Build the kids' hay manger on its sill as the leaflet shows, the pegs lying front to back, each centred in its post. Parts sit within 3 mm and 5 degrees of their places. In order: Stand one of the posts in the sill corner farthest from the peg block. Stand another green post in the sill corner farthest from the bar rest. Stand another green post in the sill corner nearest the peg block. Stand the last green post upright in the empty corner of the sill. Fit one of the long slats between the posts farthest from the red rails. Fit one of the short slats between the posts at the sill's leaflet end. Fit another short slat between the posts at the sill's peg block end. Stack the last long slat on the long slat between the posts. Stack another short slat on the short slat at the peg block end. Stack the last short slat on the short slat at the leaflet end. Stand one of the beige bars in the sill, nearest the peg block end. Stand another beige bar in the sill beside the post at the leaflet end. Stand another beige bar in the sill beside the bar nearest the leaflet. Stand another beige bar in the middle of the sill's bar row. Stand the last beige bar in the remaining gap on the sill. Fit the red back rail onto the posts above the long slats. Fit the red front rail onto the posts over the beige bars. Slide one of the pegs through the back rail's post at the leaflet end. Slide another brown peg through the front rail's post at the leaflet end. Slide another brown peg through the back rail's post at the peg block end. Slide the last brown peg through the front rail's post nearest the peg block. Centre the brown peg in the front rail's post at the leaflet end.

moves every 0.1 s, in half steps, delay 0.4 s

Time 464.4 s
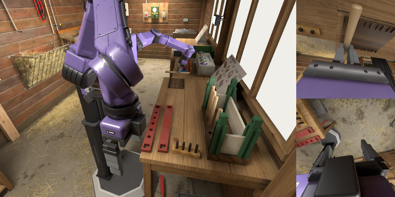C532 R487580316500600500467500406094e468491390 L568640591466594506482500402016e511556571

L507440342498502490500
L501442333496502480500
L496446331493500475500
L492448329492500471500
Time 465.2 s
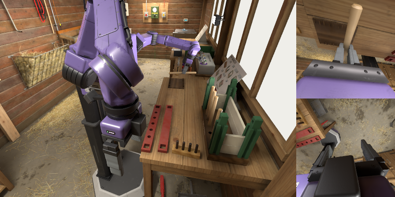C532 R487580316500600500467500406094e468491390 L572626553476597505481501402016e506559573

L483460326490500463500
L484462324489502461500
L482462324489502461500e559424465
L484466324489502461500
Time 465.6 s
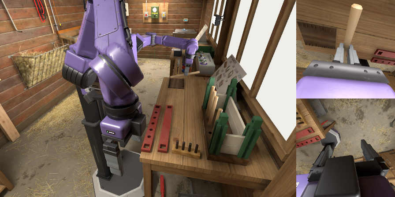C532 R487580316500600500467500406094e468491390 L570618524496600502481501402016e506560574

L483468322489502459500
L485470321489502459500
L485472321488502457500
L486474320488502457500
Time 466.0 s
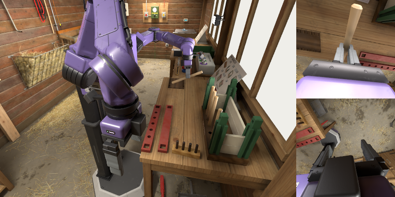C532 R487580316500600500467500406094e468491390 L569613501515599499480502402016e511552571

L487478318487502455500
L489480317487502455500
L491484316486504454500
L497488315485504452500
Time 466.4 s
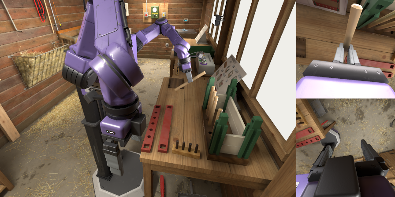C532 R488580316500600500467500406094e468491391 L567607472539592494481502402016e528534554

L503494317486504449500
L512502320486502447500
L522512326487502445500
L535526341487502445500
